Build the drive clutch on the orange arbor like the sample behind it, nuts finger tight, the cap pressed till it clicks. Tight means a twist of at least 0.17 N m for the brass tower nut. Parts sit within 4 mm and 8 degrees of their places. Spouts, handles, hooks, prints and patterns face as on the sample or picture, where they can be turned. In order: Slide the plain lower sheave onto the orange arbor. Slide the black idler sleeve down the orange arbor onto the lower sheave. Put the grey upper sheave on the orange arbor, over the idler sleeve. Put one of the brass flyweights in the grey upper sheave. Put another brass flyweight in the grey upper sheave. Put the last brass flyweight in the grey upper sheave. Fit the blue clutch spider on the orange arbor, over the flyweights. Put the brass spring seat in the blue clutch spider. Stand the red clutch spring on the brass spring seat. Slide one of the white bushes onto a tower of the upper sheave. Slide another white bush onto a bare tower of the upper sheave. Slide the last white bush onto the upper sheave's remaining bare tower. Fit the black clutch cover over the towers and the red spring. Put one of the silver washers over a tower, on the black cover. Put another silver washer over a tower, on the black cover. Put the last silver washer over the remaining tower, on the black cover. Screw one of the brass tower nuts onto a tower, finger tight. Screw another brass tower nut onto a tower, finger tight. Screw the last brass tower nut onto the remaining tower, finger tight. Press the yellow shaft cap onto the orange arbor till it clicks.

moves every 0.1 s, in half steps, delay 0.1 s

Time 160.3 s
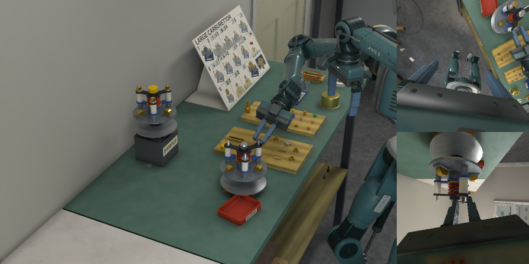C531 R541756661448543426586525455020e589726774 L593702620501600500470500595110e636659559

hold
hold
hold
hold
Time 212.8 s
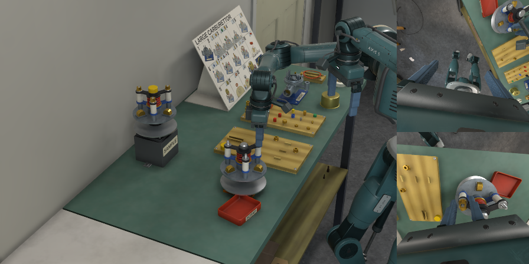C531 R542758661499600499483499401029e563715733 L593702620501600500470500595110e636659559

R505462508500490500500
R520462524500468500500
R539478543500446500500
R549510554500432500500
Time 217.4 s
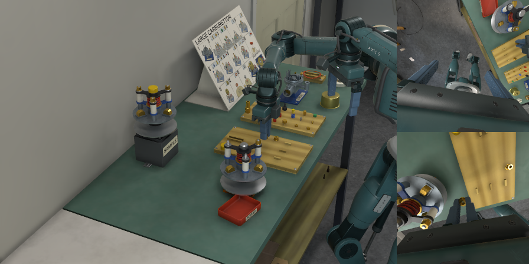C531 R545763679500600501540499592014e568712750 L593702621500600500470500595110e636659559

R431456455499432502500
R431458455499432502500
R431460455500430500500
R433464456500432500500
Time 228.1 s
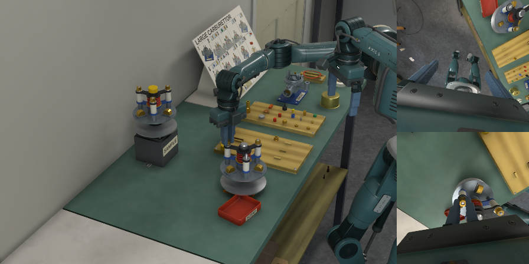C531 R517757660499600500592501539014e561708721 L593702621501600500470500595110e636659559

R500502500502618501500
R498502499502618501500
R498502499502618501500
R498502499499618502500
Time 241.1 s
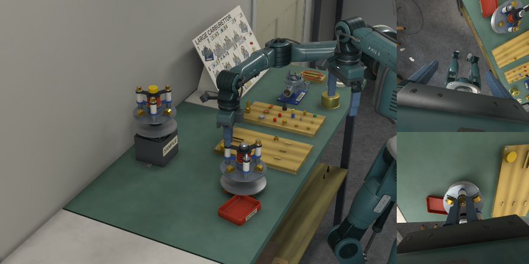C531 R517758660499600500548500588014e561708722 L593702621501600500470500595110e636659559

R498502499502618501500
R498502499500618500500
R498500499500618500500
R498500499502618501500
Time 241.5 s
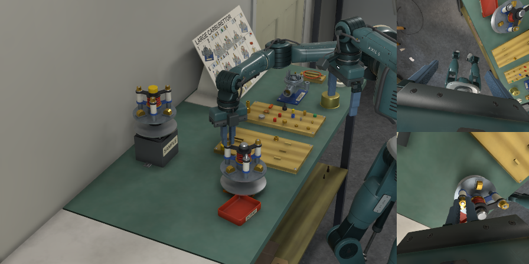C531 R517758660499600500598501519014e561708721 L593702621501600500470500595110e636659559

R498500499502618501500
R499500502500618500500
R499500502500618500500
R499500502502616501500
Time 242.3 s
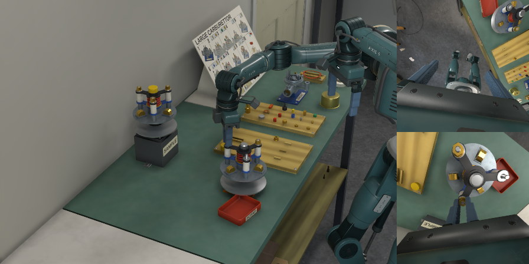C531 R517758660499600500502500400014e561710721 L593702620501600500470500595110e636659559

R498500503502618501500
R500500504502618501500
R501500503502618501500
R501500503502618501500
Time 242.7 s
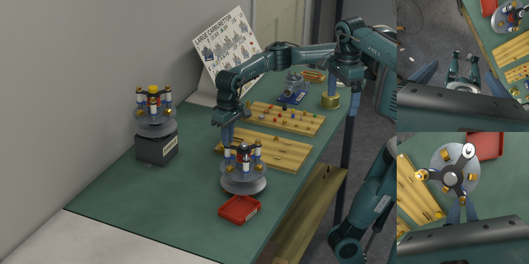C531 R517758660499600499425499434014e561711722 L593702620501600500470500595110e636659559

R502500501503618499500
R502500501503618499500
R502500501503618499500
R502500501502592501500
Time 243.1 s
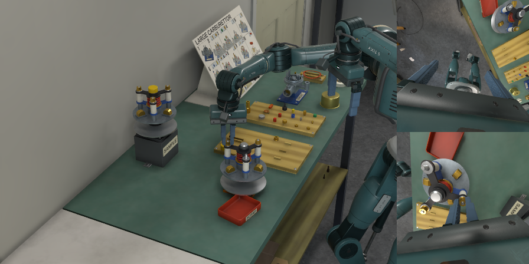C531 R517758660499600500401499515014e561712721 L593702620501600500470500595110e636659559

R500500500502546501500
hold
hold
R500500500500500500510
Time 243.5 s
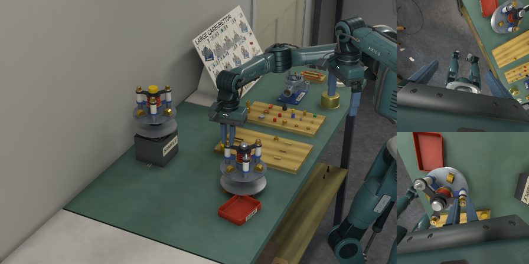C531 R517758660499600500406499535014e561712721 L593702620501600500470500595110e636659559

R500500500500500500509
hold
hold
R500500500502492501500
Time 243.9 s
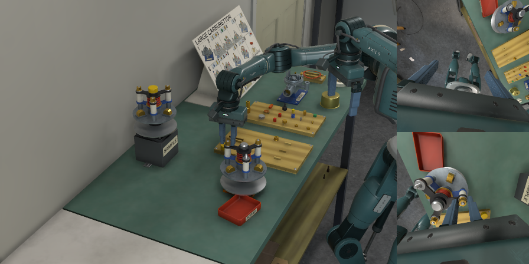C531 R517758660499600500406499535023e561712721 L593702620501600500470500595110e636659559

R500500500500454500500
R500500500501412498500
R498500499501392498500
R498500499500386500500
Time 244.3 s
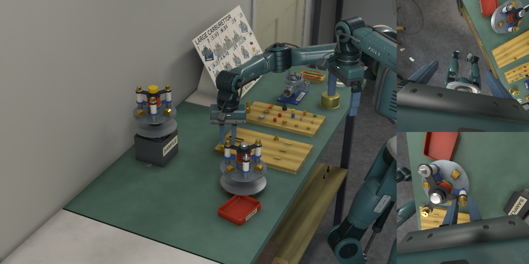C531 R517758660499600501402499482023e561711721 L593702620501600500470500595110e636659559

R498498499500386500500
R499498502500388500500
R500500500500388500500
R500502500500388500500
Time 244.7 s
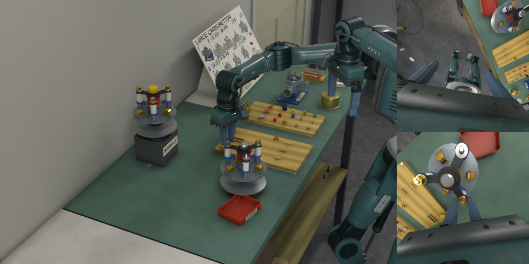C531 R517758660499600501448500415023e561710721 L593702620501600500470500595110e636659559

R499500497500386500500
R498500499500386500500
R501500498500388500500
R501500498500388500500
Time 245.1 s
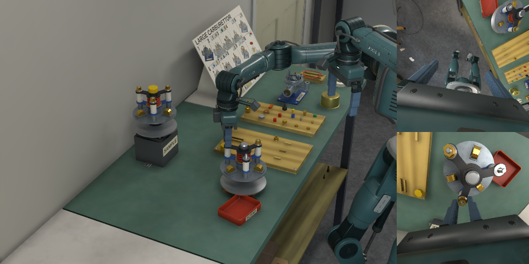C531 R517758660499600501528501404023e561709721 L593702620501600500470500595110e636659559

R501498498500386500500
R500500500501386498500
R500500500501386498500
R500500500500388500500
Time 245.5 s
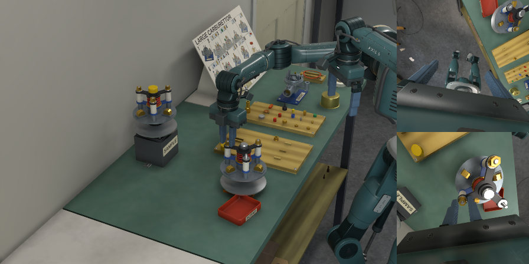C531 R517758660499600501590501457023e561709721 L593702620501600500470500595110e636659559

R503500499500388500500
R502500501500386500500
R500500500500386500500
R500500500500396500500
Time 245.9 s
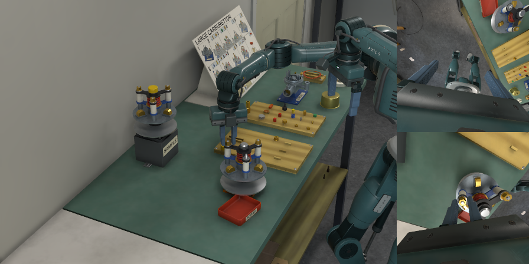C531 R517758660499600501592501539023e561708721 L593702620501600500470500595110e636659559

R501500498500434500500
hold
R500500500500496500500
hold
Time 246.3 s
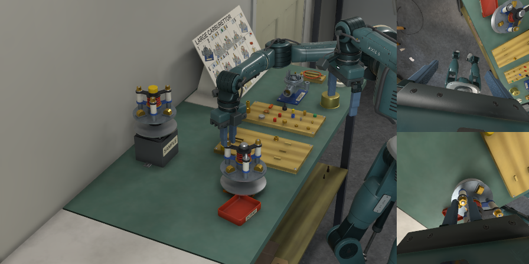C531 R517758660499600501577501564023e561708721 L593702620501600500470500595110e636659559

hold
R500500500500500500485
hold
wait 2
R500500500500508500500
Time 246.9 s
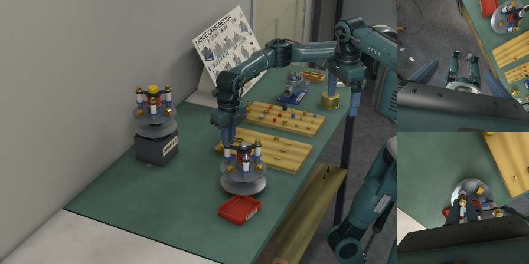C531 R517758660499600501577501564014e561708721 L593702620501600500470500595110e636659559

R500500500500548500500
R498500499500592500500
R498500499500612500500
R497500501500616500500
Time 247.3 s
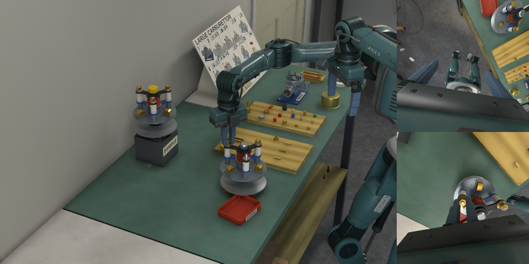C531 R517758660499600500597501524014e561708721 L593702620501600500470500595110e636659559

R497500501502616501500
R497500501502618501500
R497500501501618503500
R499500502501616503500
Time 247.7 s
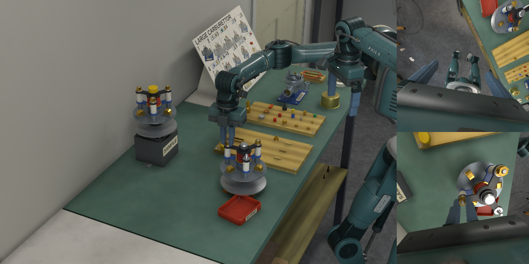C531 R517758660500600500581500442014e561709721 L593702620501600500470500595110e636659559

R499500502502616501500
R498502503502618501500
R498502503502616501500
R499500502502616501500
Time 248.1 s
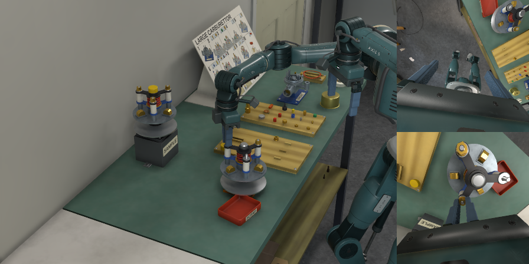C531 R516758660499600500509500400014e561710721 L593702620501600500470500595110e636659559

R500500500502618501500
R498500499501610503500
R499500497501570503500
R497500493499530502500
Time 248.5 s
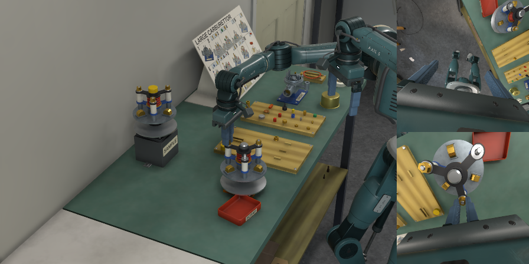C531 R517758661499600501436501423015e561710721 L593702621500600500470500595110e636659559

hold
hold
R496500491497488501500
R495500490497476501500
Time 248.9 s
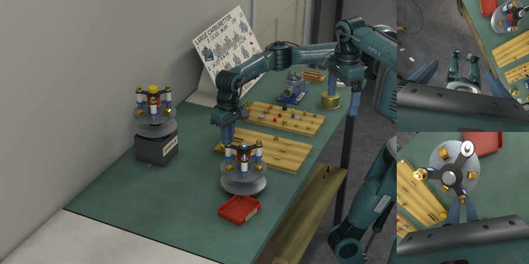C531 R517758661499600502433501426015e561710721 L593702621500600500470500595110e636659559

R497500493498480499500
R499500497500492500500
hold
hold
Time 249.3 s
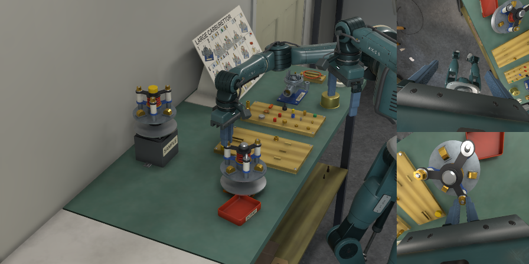C531 R516758660498600500441499419015e561710721 L593702620501600500470500595110e636659559

R502500501501500498514
hold
hold
hold
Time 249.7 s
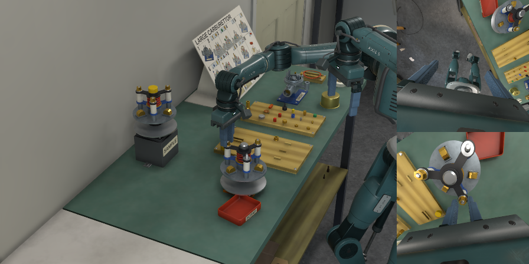C531 R516758660499600501441500419029e561710721 L593702620501600500470500595110e636659559

R500496500
R502480501500496500500
R508464510500490500500
R526464535500472500500
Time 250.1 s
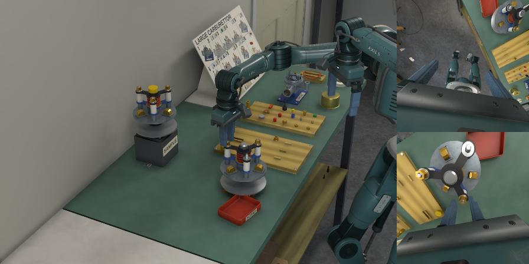C531 R516755660499600501443500418029e561708722 L593702620501600500470500595110e636659559

R544476558500450500500
R555504574500436500500
R560532577501432498500
R560548577501430498500
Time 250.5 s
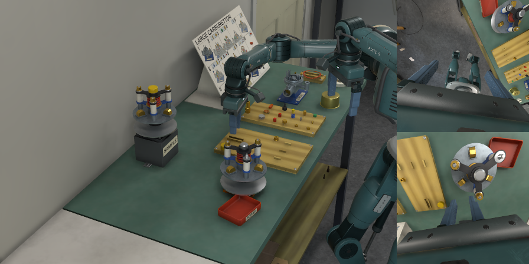C531 R526753673498600500477500403029e564710741 L593702621501600500470500595110e636659559

R560552577499432497500
R560554577499432497500
R560554577501432498500
R560552577500432500500
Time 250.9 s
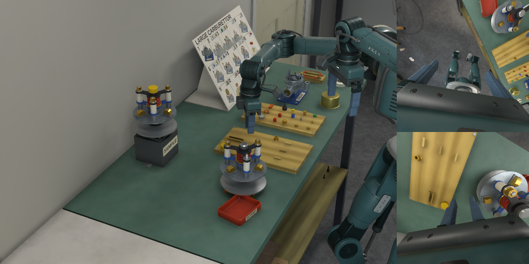C531 R539764690499600500528500404029e574714760 L593702621501600500470500595110e636659559

R560552577500432500500
R560552577501432498500
R559552576501432498500
R555550574501434498500
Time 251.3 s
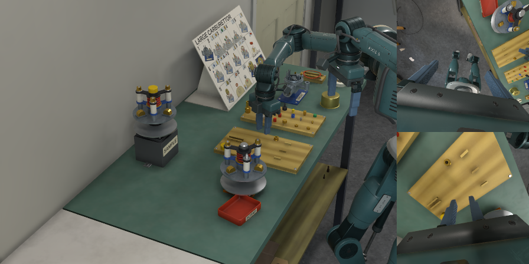C531 R552775706499600500571501430029e588715776 L593702621501600500470500595110e636659559

R552546568500440500500
R541534551500454500500
R527522536501468498500
R513512517501484498500
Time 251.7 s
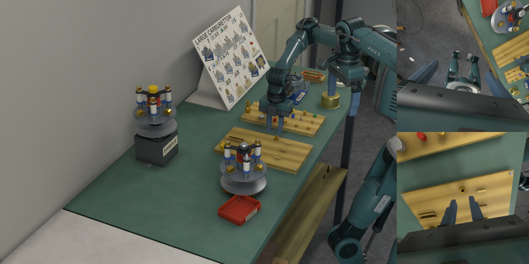C531 R562784719499600500593501463029e599712785 L593702621501600500470500595110e636659559

hold
R500500500500500500500
hold
R500502500
R498518499
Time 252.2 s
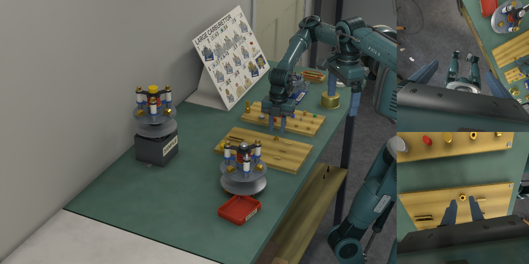C531 R563785721499600500594501467029e599712785 L593702620501600500470500595110e636659559

R497532501500502500500
R499534502
R500526500
R500516500
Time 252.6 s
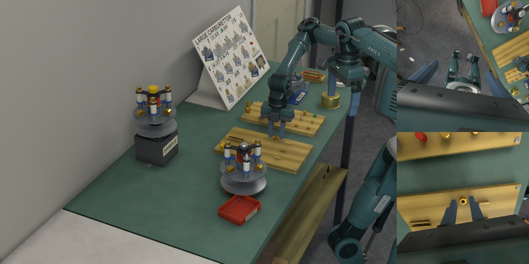C531 R563791721500600500594500466029e598714784 L593702620501600500470500595110e636659559

hold
hold
hold
R500498500500500500479
hold
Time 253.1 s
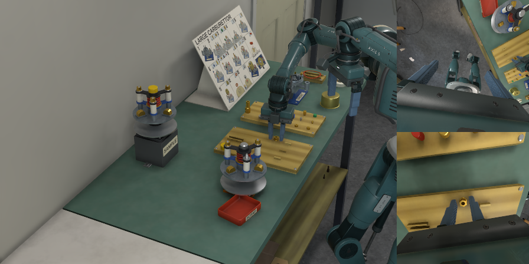C531 R563792721499600500594501466026e598714784 L593702620501600500470500595110e636659559

hold
hold
hold
hold
R499492497500498500500
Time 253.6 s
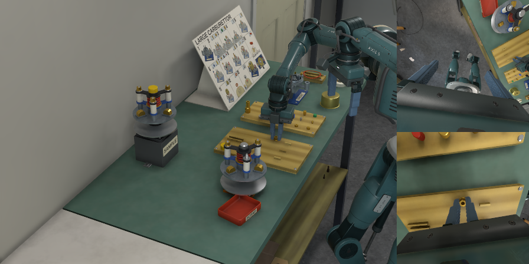C531 R563792721499600500594501466014e598714784 L593702620501600500470500595110e636659559

R499476494500494500500
R492458479500480500500
R481448458500460500500
R476444440500444500500
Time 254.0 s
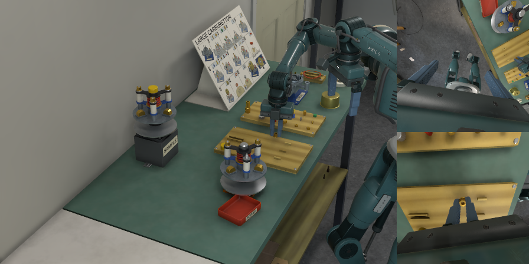C531 R561784716499600500598501482014e595714782 L593702621500600500470500595110e636659559

R472446431500436500500
R470448427500432500500e438498448
R471448428500432500500
R471448428500432500500
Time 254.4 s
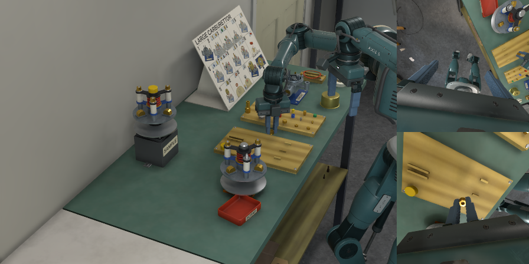C531 R554772701499600500595501531014e583714771 L593702620501600500470500595110e636659559

R470448427500432500500
R470448427500430500500
R471448428500430500500
R471448428500432500500
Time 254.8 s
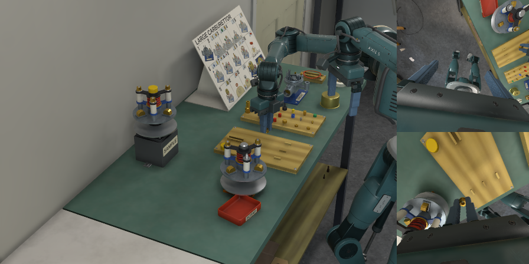C531 R548761685499600500568500574014e572712757 L593702620501600500470500595110e636659559

R470450430500432500500
R471454428500432500500
R470458427499432502500
R470468427499430502500
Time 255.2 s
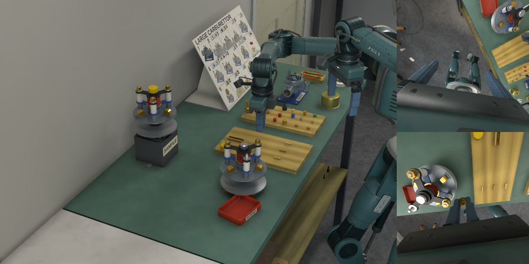C531 R542751670499600500523500597014e564708741 L593702620501600500470500595110e636659559

R471482428499430502500
R471492428500432500500
R469496429500432500500
R470498430499432502500
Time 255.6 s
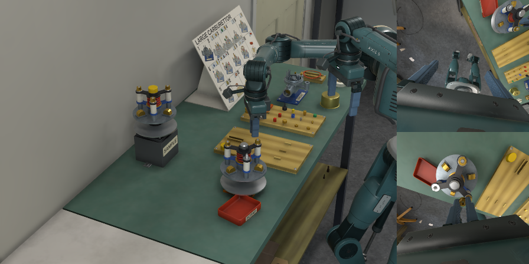C531 R536748654500600501472499596014e561706724 L593702620501600500470500595110e636659559

R472500431499432502500
R474500439499442502500
R482500453500456500500
R489500472500474500500
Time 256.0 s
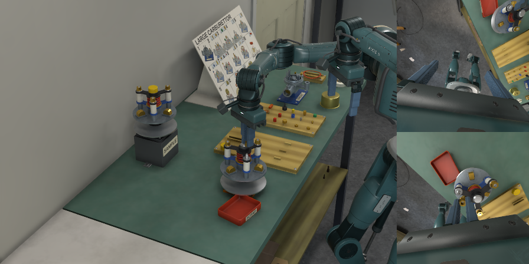C531 R530748641499600500435499576014e561704710 L593702620501600500470500595110e636659559

R496500491499488502500
hold
hold
R500500500
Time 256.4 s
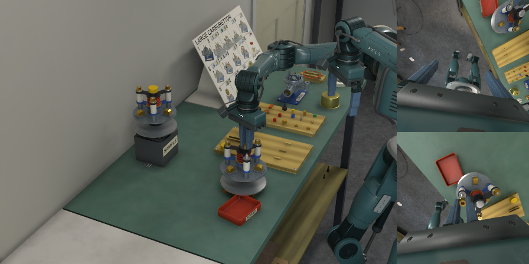C531 R530748640498600500431499573014e561704708 L593702621501600500470500595110e636659559

R500506500
R503516499
R504524500
R503526499
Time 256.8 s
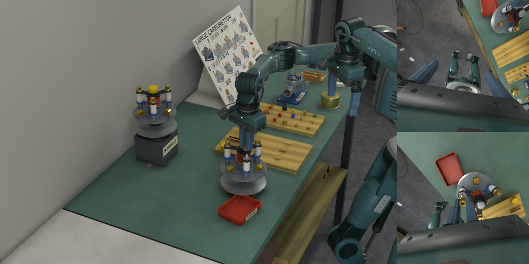C531 R531751640499600500431499573014e561705709 L593702620501600500470500595110e636659559

R500520500
hold
hold
hold
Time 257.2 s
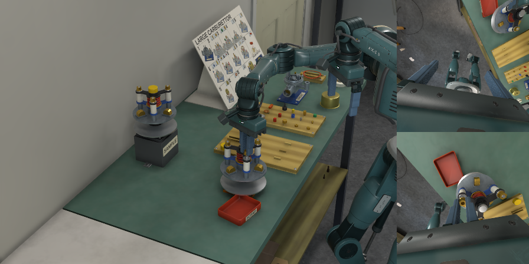C531 R530754640499600500431499573014e561707709 L593702620501600500470500595110e636659559

R500504500
R501510498
R501516498
R500516500
R500512500
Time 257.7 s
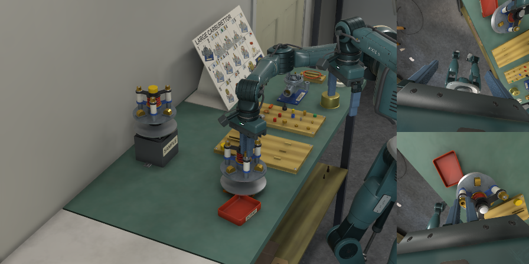C531 R531756640499600500431499573014e561708709 L593702620501600500470500595110e636659559

hold
R500504500501500498500
hold
hold
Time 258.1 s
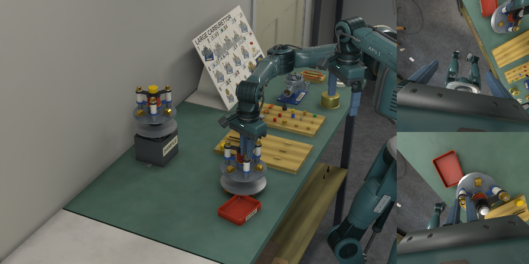C531 R531756640499600500431499573014e561708709 L593702621500600500470500595110e636659559

R500504500500548500500
R500504500500596500500
R500504500499616497500
R500504500501618498500
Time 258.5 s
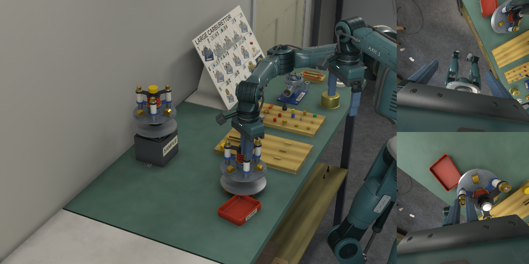C531 R531756640499600500469500595014e561709709 L593702621501600500470500595110e636659559

R500504500500618500500
R500504500500618500500
R497504501500618500500
R497504501501620498500
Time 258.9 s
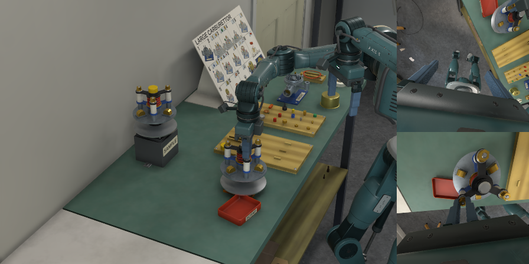C531 R531756640499600499552501585014e561709709 L593702621500600500470500595110e636659559

R497504501501620498500
R500502500502618501500
R500502500502618501500
R500502500503618499500
